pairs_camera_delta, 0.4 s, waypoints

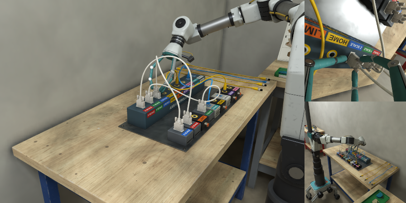R 26 -55 1144, -38 92 -14, -48 -33 -81, 36, tips 0 -30 199, 19 9 200, -20 10 201. Base. Camera 532, 0 -91 -41

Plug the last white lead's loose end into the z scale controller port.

position x=+0 y=-2 z=-1 rotation rx=+15.7 ry=+4.5 rz=-11.5 grip=-15 thumb thumb_x=+0 thumb_y=+0 thumb_z=+0 index index_x=-10 index_y=-1 index_z=-2 middle middle_x=+10 middle_y=-2 middle_z=-2 | base forward=+0 left=+0 turn_left=+0.0
